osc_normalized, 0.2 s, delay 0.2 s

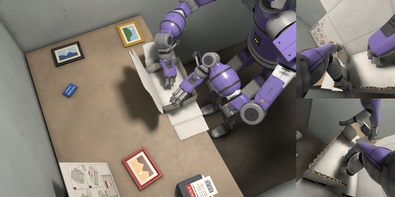R 438 -88 818, 11 1 -99, 5 100 1, 22, tips 15 28 124, 21 65 125, 4 66 125, -13 67 122. L 423 41 871, 12 3 -99, -94 -31 -13, 96, tips 13 36 106, 21 -129 106, 4 -131 108, -12 -131 104. Base. Camera 835 549 2092, -18 -41 -90, -91 41 0

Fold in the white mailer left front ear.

[0.000, 0.000, 0.000, 0.000, 0.000, 0.000, 0.27, -0.001, -0.009, -0.001, 0.000, 0.000, 0.000, 0.000, 0.000, 0.000, 0.000, 0.000, 0.000, -0.029, -0.030, -0.025, -0.017, 0.026, 0.097, -1.00, 0.008, 0.001, -0.002, 0.000, 0.000, 0.000, 0.000, 0.000, 0.000, 0.000, 0.000, 0.000, 0.000, 0.000, 0.000]
